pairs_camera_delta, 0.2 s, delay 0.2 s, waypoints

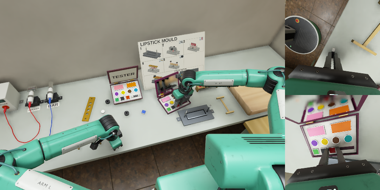R 211 54 1044, -11 65 75, 88 -28 38, 25. L -140 254 899, 0 61 79, -55 -66 51, 8. Base. Camera 886, 0 -61 -80

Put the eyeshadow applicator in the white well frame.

R: position x=+10 y=-10 z=-30 rotation rx=+0.1 ry=-0.1 rz=+0.1 grip=+40 | L: position x=+10 y=-26 z=-18 rotation rx=-0.3 ry=-0.4 rz=+0.3 grip=-1 | base forward=+0 left=+0 turn_left=+0.0
